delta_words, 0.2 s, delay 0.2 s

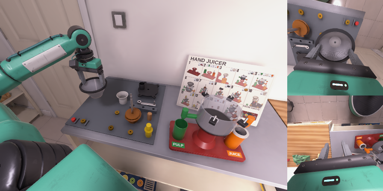R 605 204 82, 0 100 0, -99 0 11, 43. L -241 353 512, 0 100 0, -97 0 25, 93. Base. Head 36 40. Camera 566, 0 64 76, 100 0 0

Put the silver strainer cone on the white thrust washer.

R right 0 L right 70 up 80 near 23 cw 1 open 9 B500500500 E500500
